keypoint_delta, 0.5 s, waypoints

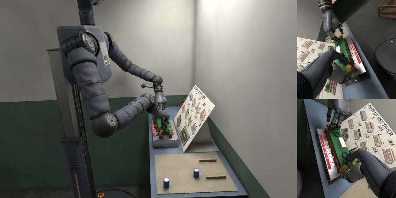R 45 516 1007, 0 100 -1, 74 1 68, 29, tips 15 25 124, 24 70 126, 6 69 125, -10 41 63, -22 39 55. L 47 515 1223, 0 100 1, -12 -1 99, 29, tips 14 -25 124, 24 -69 125, 7 -70 125, -10 -40 62, -22 -39 55. Base. Camera 1475, -1 32 95, 100 4 0

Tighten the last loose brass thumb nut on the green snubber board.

R503499497539501482457501523t500500500i500500500m500501500r500500503l500500503 L499500497457500474541500523t501501500i500500500m500500500r500500503l500500504 B500500500
